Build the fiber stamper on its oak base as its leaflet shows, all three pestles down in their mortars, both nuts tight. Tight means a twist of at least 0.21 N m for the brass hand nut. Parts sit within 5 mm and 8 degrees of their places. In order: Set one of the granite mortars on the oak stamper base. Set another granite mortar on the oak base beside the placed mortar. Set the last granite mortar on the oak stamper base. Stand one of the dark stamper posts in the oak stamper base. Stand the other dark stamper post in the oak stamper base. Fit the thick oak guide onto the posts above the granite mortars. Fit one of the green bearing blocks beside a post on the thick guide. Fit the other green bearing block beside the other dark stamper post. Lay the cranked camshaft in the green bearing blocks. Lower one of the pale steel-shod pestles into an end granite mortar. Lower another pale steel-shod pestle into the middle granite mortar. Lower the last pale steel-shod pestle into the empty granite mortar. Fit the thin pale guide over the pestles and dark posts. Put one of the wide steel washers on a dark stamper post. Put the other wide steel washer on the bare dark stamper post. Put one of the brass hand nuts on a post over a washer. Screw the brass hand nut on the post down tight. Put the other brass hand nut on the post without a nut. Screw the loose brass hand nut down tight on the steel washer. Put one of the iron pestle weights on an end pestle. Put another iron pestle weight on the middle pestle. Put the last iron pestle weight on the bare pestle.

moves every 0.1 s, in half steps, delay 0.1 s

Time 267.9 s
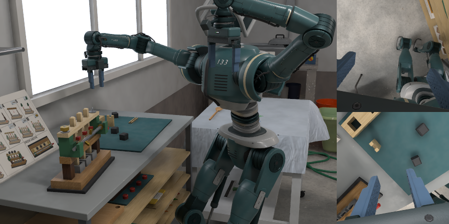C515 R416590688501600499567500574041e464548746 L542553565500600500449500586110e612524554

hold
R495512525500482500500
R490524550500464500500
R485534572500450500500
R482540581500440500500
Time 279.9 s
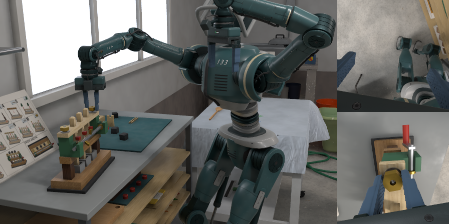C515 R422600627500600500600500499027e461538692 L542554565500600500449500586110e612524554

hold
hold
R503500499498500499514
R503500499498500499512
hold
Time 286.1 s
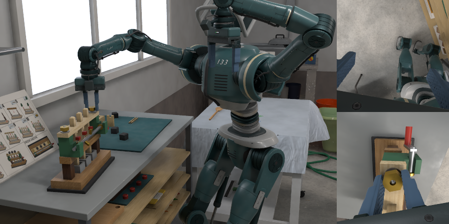C515 R422601627500600500600500495027e461539692 L542554565500600500449500586110e612524554

R502500501498512499500
hold
hold
R500500500499500497515
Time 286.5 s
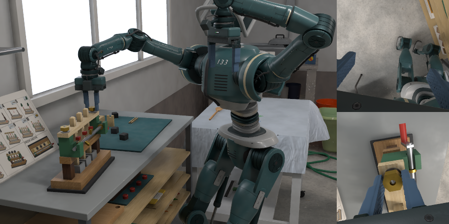C515 R422601627499600500599501489027e461539692 L542554565500600500449500586110e612524554

R500500500499500497512
hold
R500500500500500500500
R500500500500488500500
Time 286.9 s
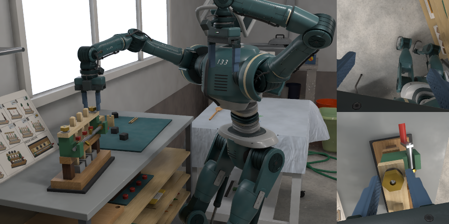C515 R422601627500600499599500489039e461539692 L542554565500600500449500586110e612524554

R500500500500446500500
R500500500500406500500
R500502500498388499500e496508503
R500500500497384501500
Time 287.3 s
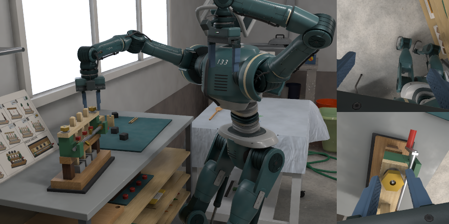C515 R423601627501600500593499537039e460541692 L542554565500600500449500586110e612524554

R500500500499384502500
R500500500500382500500
R498500499500384500500
R500500500500384500500
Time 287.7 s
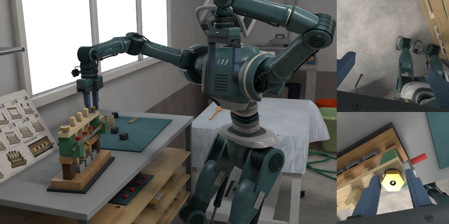C515 R422601627501600500532500595039e459543693 L542554565500600500449500586110e612524554

R500500500499382502500
R500500500497382501500
R500500500498382499500
R500502500500384500500e498506499
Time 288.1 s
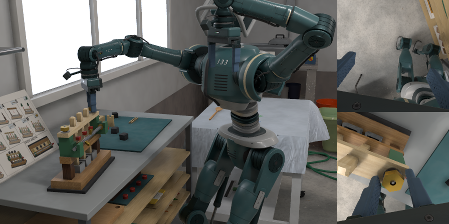C515 R422601627500600500448500585039e458546694 L542554565500600500449500586110e612524554

R500500500500384500500
R501498498500382500500
R500500500500384500500
R500502500500384500500
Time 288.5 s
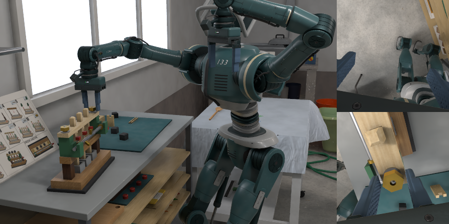C515 R423601627500600501401500515039e457548694 L542554565500600500449500586110e612524554

R500500500498382499500
R500500500498382499500
R500500500500384500500e499504502
R500500500500384500500
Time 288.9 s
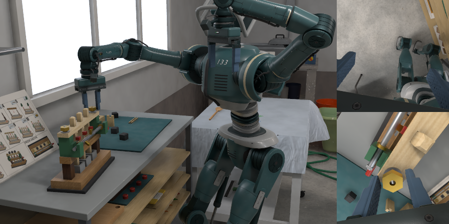C515 R423601627500600501433500426039e456550694 L542553565500600500449500586110e612524554

R500500500498384499500
R500502500498384499500
R500500500499384502500
R500500500500394500478
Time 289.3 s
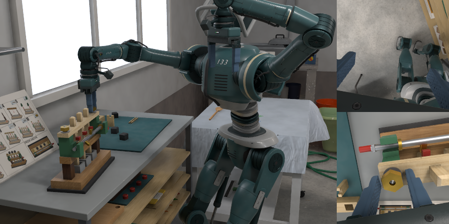C515 R423601627500600500513500401039e456552695 L542554565500600500449500586110e612524554

R500500500500436500500
R500500500500478500500
hold
hold
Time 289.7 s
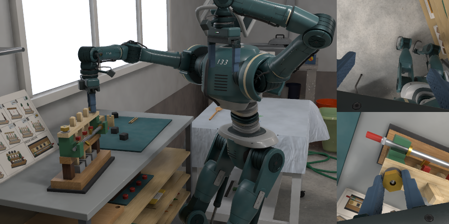C515 R423601627500600500541500409027e456553695 L542554565500600500449500586110e612524554

hold
R500500500500512500500
R500500500500554500500e503488499
R500500500500594500500
R500500500502612501500
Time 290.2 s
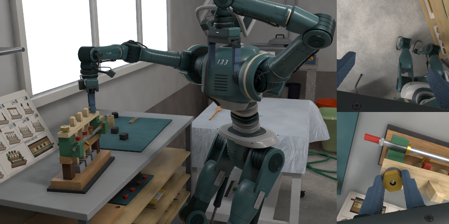C515 R422601627500600500515500401027e456551695 L542554565500600500449500586110e612524554

R500500500502616501500
R500500500501618498500
R500500500501618498500
R500500500503616499500
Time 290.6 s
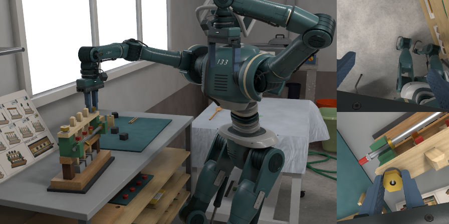C515 R422601627499600500443499418027e456550695 L542554565500600500449500586110e612524554

R502500501503616499500
R502500501501616498500e505486496
R502500501501616498500
R503500499501616498500
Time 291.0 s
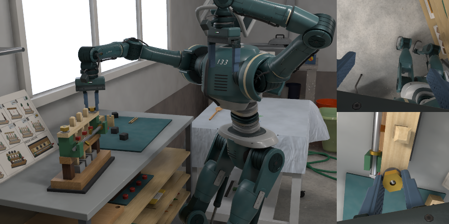C515 R422601627499600500400499501027e457548694 L542554565500600500449500586110e612524554

R503500499501618498500
R500500500501616498500
R500500500499616497500
R502500501499616497500
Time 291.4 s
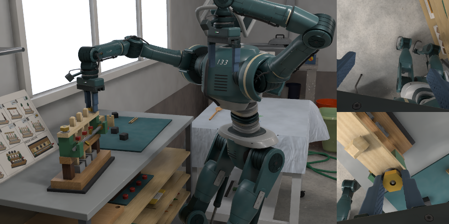C515 R422601627499600500428499570027e458546694 L542553565500600500449500586110e612524554

R503500499499618497500
R503500499499616497500e504486493
R500500500499616497500
R500500500499616497500
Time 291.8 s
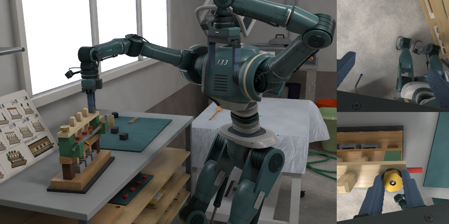C515 R422601627500600500508500600027e458544693 L542553565500600500449500586110e612524554

R500500500499616497500
R502500501501616498500
R503500499501618498500
R502500501498616499500
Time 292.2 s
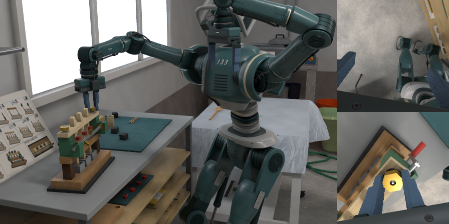C515 R422601627500600500581500559027e459542693 L542554565500600500449500586110e612524554

R502500501498604499500e506484494
R500500500499564497500
hold
hold
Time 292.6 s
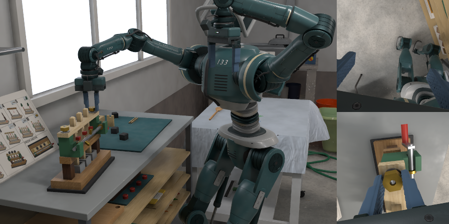C515 R422601627499600500600500492027e461539692 L542554565500600500449500586110e612524554

R502500501501500498514
R502500501501500498512
hold
R500500500498500499500
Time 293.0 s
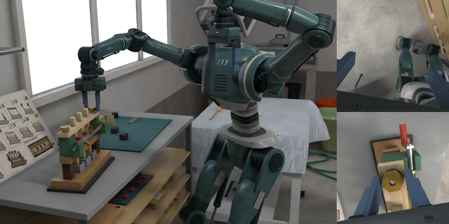C515 R423601627500600500600500491039e461539692 L542554565500600500449500586110e612524554

hold
R500498500500470500500
R500498500500422500500
R498502499500392500500
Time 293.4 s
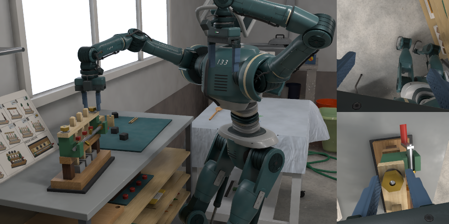C515 R423601627500600500600500508039e460540692 L542554565500600500449500586110e612524554

R498502499500386500500
R500500500499384502500
R500500500497382501500
R500500500498384499500
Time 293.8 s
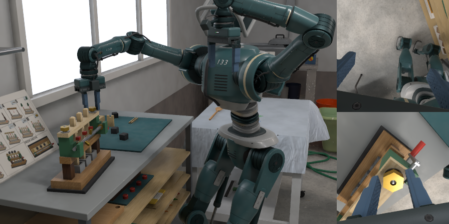C515 R423601627500600500559500580039e459543693 L542554565500600500449500586110e612524554

R500500500500384500500
R500500500500384500500e498506499
R500500500500384500500
R500500500500382500500
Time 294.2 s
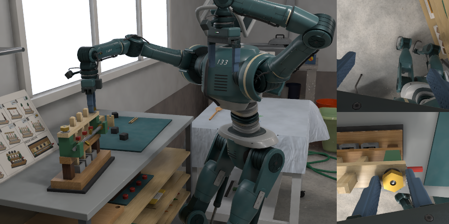C515 R422601627501600500477500597039e458545693 L542553565500600500449500586110e612524554

R500500500498382499500
R500500500498384499500
R500500500499384502500
R501500498499382502500
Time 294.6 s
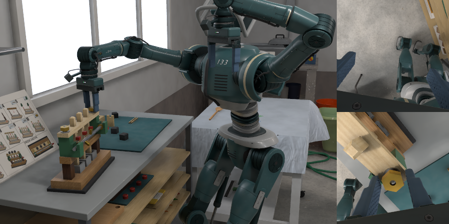C515 R422601627501600501416500554039e457547694 L542554565500600500449500586110e612524554

R500500500500384500500e499504502
R500500500500384500500
R500500500498384499500
R500500500498382499500
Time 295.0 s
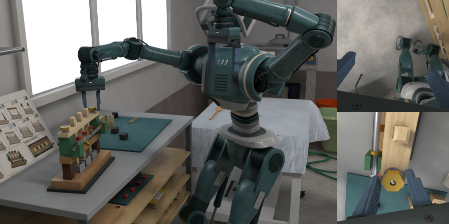C515 R423601627500600501404500471039e457549694 L542554565500600500449500586110e612524554

R500500500500384500500
R500500500500384500500
R500500500500384500500e499504502
R499502502500382500500
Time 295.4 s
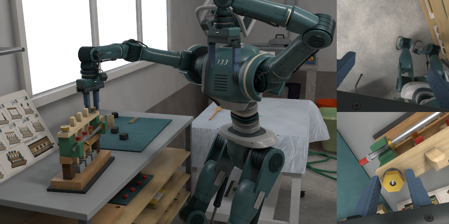C515 R423601627500600500471500404039e456551695 L542554565500600500449500586110e612524554

R500500500500384500478
R500500500500414500500
R500500500500460500500
hold
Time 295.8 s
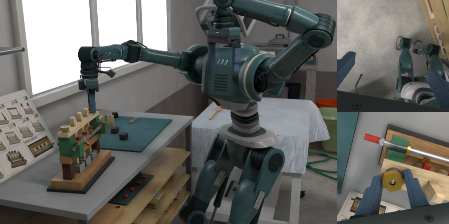C515 R422601627500600500541500409027e456552695 L542554565500600500449500586110e612524554

hold
R501500498500530500500
R500500500500578500500
R500500500500608500500e503488499
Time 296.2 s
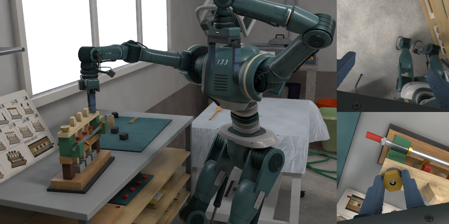C515 R423601627499600500527500404027e456552695 L542554565500600500449500586110e612524554

R500500500500616500500
R500500500500616500500
R500500500500618500500
R500500500501618498500
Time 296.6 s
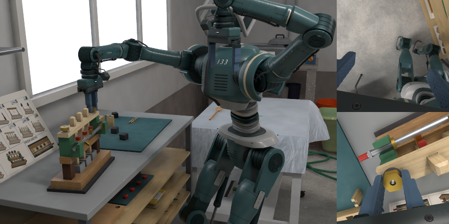C515 R422601627499600500454500411027e456550695 L542554565500600500449500586110e612524554

R500500500501616498500
R500500500501618498500e505488496
R502500501501618498500
R502500501501618498500
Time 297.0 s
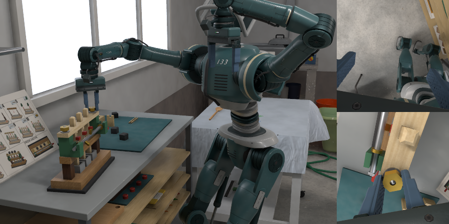C515 R422601627500600500400500490027e457548694 L542554565500600500449500586110e612524554

R502500501501616498500
R500500500501616498500
R502500501501618498500
R502500501501618498500
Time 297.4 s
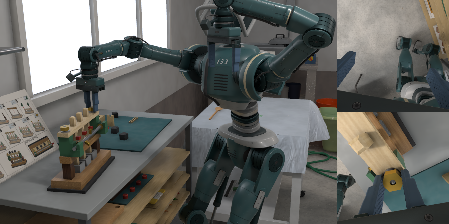C515 R422601627500600500421500561027e457547694 L542554565500600500449500586110e612524554

R503500499501616498500e506486494
R500500500501616498500
R502500501499618497500
R502500501499618497500
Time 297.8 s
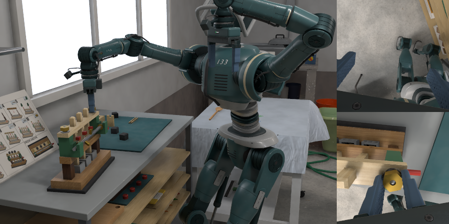C515 R422601627500600500508500600027e458544694 L542554565500600500449500586110e612524554

R503500499501616498500
R501500498501618498500
R500500500499618497500e507486495
R502500501499618497500
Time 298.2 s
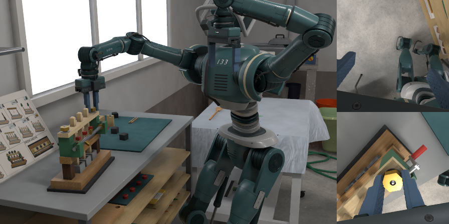C515 R422601627499600500575500567027e459542693 L542554565500600500449500586110e612524554

R503500499501616498500
R503500499501586498500
R502500501499540497500
hold
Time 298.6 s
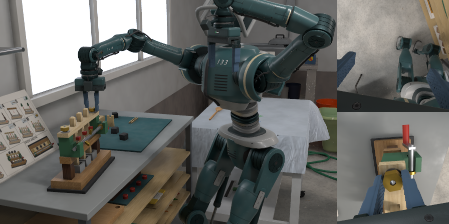C515 R422601627499600500600501494027e461539692 L542553565500600500449500586110e612524554

hold
R500500500499500497514
R500500500499500497512
hold
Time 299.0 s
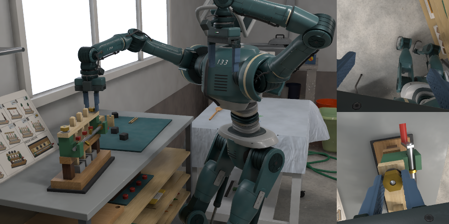C515 R422601627500600500599500489034e461539692 L542554565500600500449500586110e612524554

hold
R500500500500488500500
R500500500500446500500
R500502500500404500500
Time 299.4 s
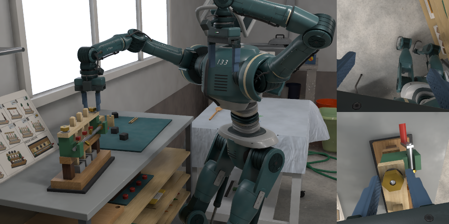C515 R422601627500600500600500498039e460540692 L542554565500600500449500586110e612524554

R500502500500388500500
R500500500497384501500
R500498500497384501500
R500500500500382500500
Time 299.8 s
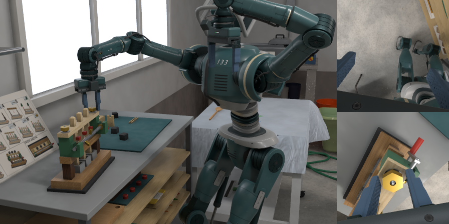C515 R422601627501600500576500565039e459543693 L542554565500600500449500586110e612524554

R500500500500382500500e498506499
R500500500500384500500
R501498498499384502500
R500500500498382499500
